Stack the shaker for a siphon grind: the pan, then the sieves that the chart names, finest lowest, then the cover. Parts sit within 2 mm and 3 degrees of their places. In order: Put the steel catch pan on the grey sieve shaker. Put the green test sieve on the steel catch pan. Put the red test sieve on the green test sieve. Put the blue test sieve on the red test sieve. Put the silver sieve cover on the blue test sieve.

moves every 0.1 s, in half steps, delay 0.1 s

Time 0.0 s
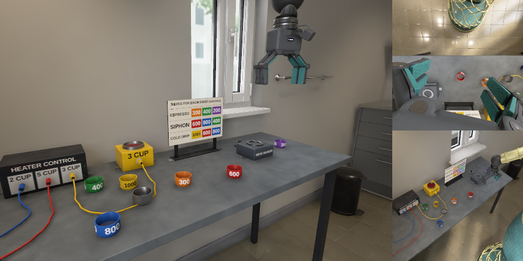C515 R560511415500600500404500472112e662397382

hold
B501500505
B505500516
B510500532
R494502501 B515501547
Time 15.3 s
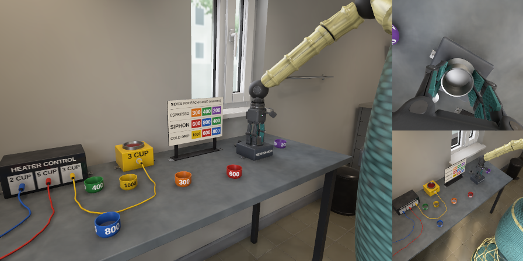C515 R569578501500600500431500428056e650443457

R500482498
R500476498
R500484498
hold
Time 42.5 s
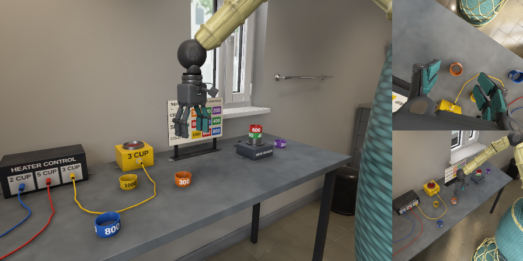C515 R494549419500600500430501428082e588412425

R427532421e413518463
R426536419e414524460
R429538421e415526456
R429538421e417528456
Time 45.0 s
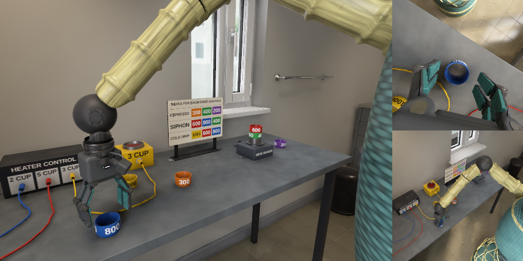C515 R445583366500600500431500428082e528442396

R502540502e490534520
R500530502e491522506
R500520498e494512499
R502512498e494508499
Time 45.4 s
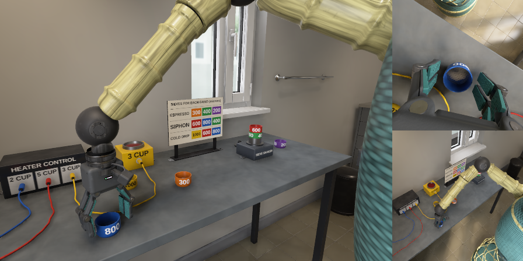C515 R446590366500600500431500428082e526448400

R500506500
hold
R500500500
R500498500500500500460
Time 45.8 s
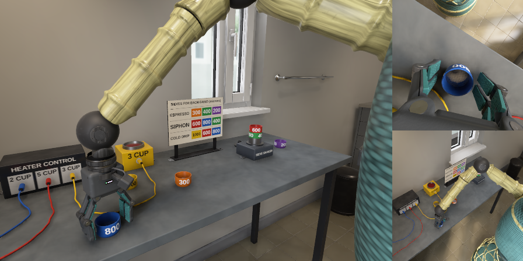C515 R446592366500600500431500428082e525449400

R500500500500500500460
R500500500500500500460
R500500500500500500460
R500498500500500500490
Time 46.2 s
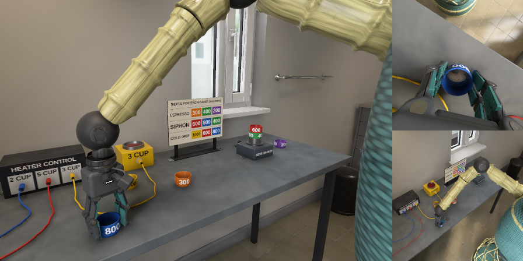C515 R446592366500600500431500428056e525449400

R500498500500500500490
R502496502500500500490
R510478508
R518456519
R539442541
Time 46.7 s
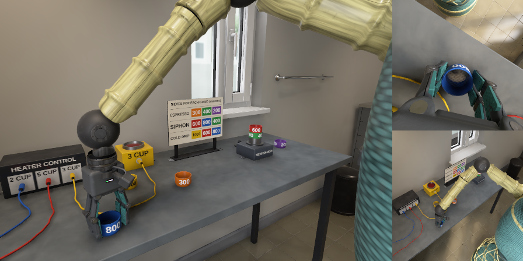C515 R446590367500600500431500428056e527448400

R555442560e563448548
R566448572e571452557
R569456576e575456556
R571460577e576460554
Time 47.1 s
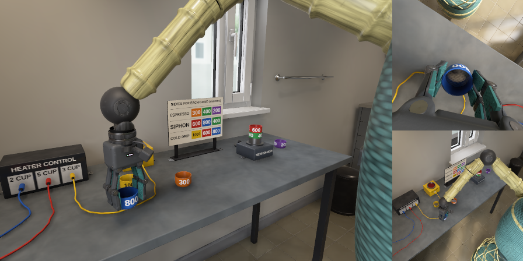C515 R457578378499600500430499428056e539437409

R571464579e576464552
R572468581e578468551
R574472581e580474551
R573472579e581476549
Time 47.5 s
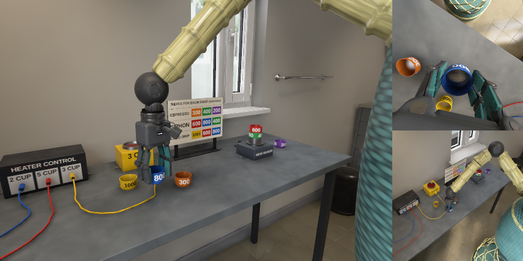C515 R472571395499600500430499428056e556428420

R574472581e583478546
R571474579e584482542
R574478581e586486542
R574478581e588488539
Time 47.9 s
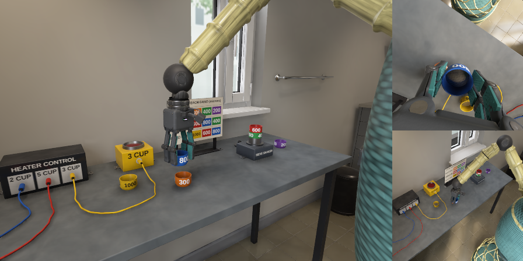C515 R488565413499600500431499428056e575424430

R574478581e589492537
R574480581e591496535
R574480581e590498531
R574480581e590500529
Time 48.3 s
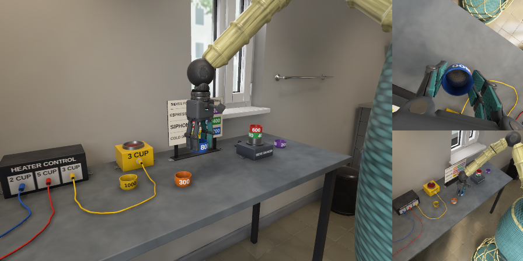C515 R504560430499600500430499428056e595422438

R574480581e589502527
R574482581e588506523
R572484581e588510521
R572484583e587512517
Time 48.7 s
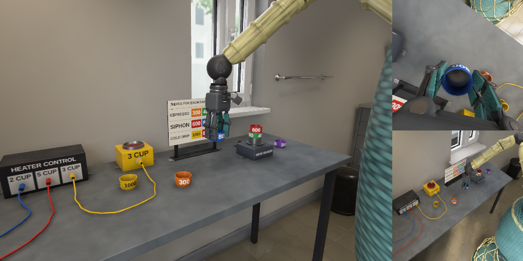C515 R520556448499600499431499428056e615423444

R574486583e585514515
R574486581e582516512
R574488581e580518510
R574488581e575520509
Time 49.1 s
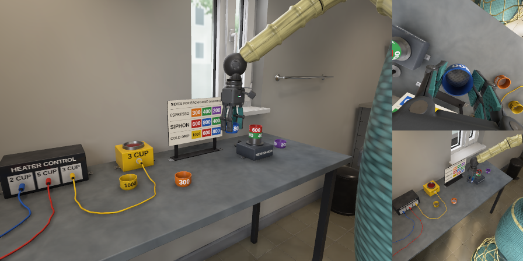C515 R536553465499600499430499428056e634426448

R572488583e573520508
R574492581e569524506
R574494581e564526505
R572498581e560526504
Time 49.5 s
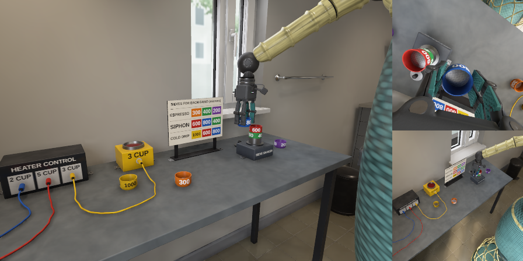C515 R552551483499600499431499428056e651431450

R569500578e550526504
R553508561e536524505
R535512540e520518506
R516508519
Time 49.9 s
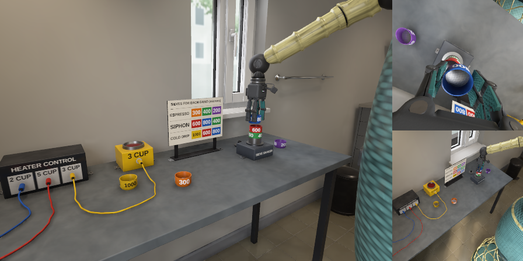C515 R567552499499600499431499428056e663438451

hold
R498498498
hold
hold
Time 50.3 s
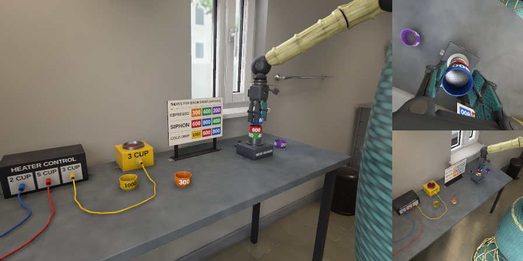C515 R569553501500600500430500428056e664439451

hold
R498498498
R497496496
hold
hold
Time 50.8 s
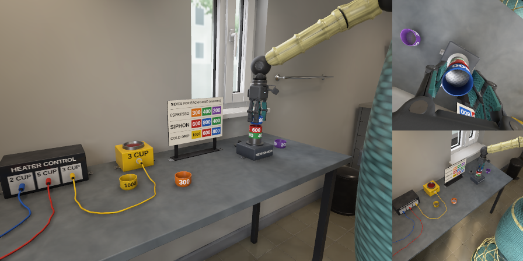C515 R569553501500600500430500428056e663439451

hold
R500512498
R500522498
R500524500
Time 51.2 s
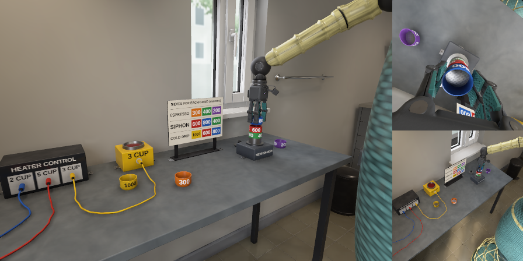C515 R569554501500600500430500428056e663439451

R500518500
hold
hold
hold
R500500498500500500525
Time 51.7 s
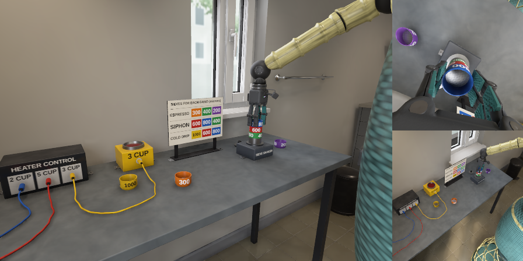C515 R569557501500600500431500428056e662440452

hold
hold
hold
R498486502
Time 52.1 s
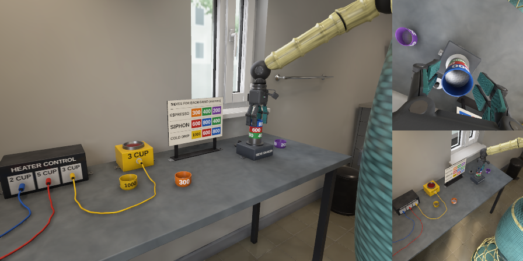C515 R569558501500600500431500428082e662440453

R497464507e507494493
R491448518e503492493
R483446538e488494500
R474462561e467502511
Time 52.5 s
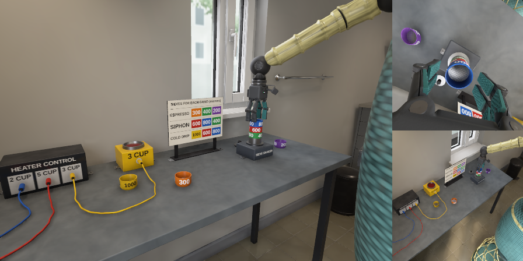C515 R568551503500600500431500428082e663439451

R467492580e450518525
R466522584500500500468e439532533
R469550580e436540536
R475572566e440548537
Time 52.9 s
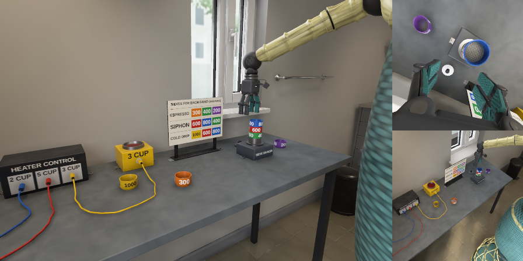C515 R562548519500600499431499428079e653442456

R478586553e446554536
R484594540e455556532
R489600527e462554526
R493588514e471544520
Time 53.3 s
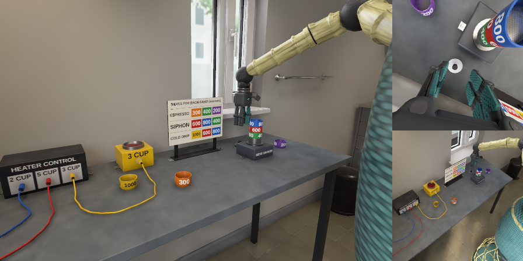C515 R558566531500600499431499428050e641453464

R497568505e483536516
R500542500
hold
R500502498502500500500
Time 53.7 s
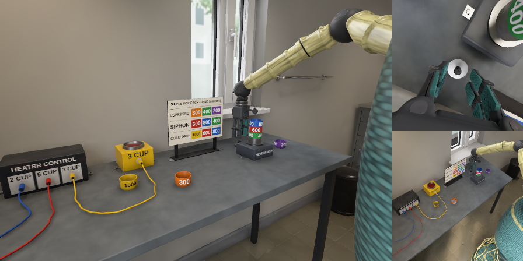C515 R557581533500600499431499428050e637461467

hold
hold
R500516498
R500534498
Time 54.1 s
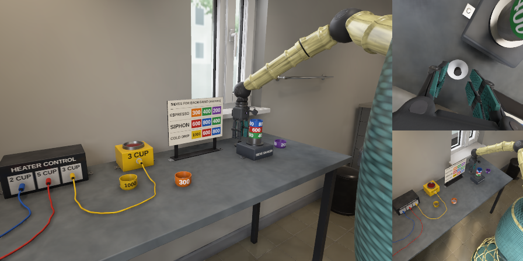C515 R557581533500600500431500428050e636461467

R500538498
R500530498
R500518498
R500510498
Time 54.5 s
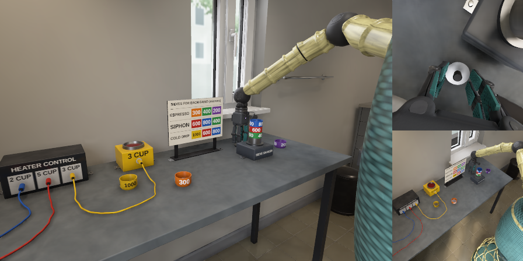C515 R557589533500600500431500428050e634464468

hold
R500502498
R500500498500500500460
R500498498500500500460
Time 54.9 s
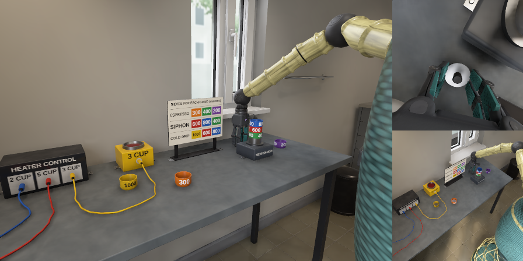C515 R557590533500600500431500428050e634465469

R498498498500500500460
R498498500500500500476
hold
hold
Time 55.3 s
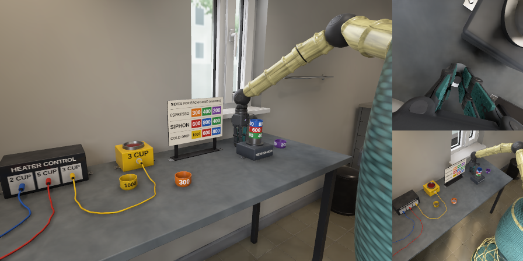C515 R556590533500600500431500428016e634465469

R500496498
R502476498
R501452496e519478492
R501424494e526466487
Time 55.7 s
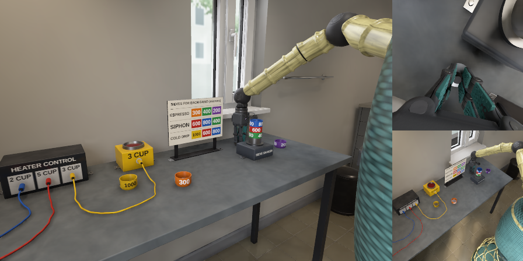C515 R557587533500600500431500428016e634464468

R502406491e527456482
R503398487e530450478
R504398481e532450475
R509400474e535450472
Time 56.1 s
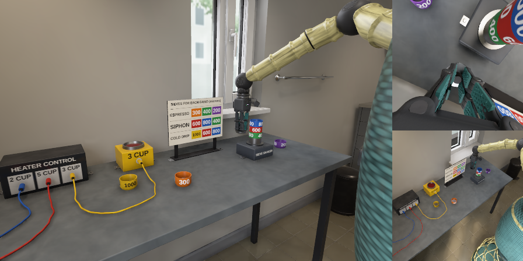C515 R557568531500600500431500428016e640455464

R512404467e539448470
R517410456e545450468
R521416445e550452465
R525432432e556458464
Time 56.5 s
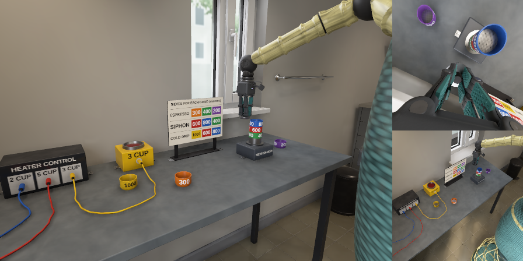C515 R561548523500600501431500428016e649444458

R529450421e558464464
R530480418e555476470
R528506425
R520526447
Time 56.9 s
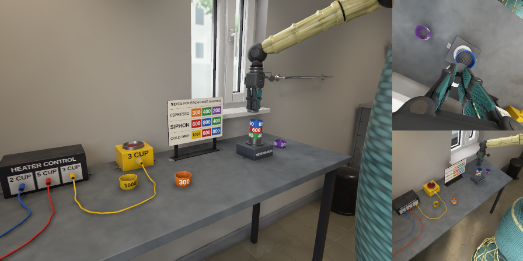C515 R567539507500600501431500428016e662436450

R510532469
R503522487
hold
R500500498
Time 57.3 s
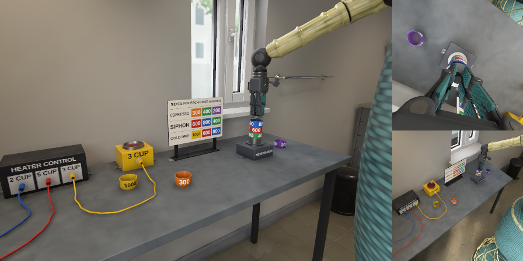C515 R569545501500600500431500428016e665436449

hold
hold
R498508500
R498516500
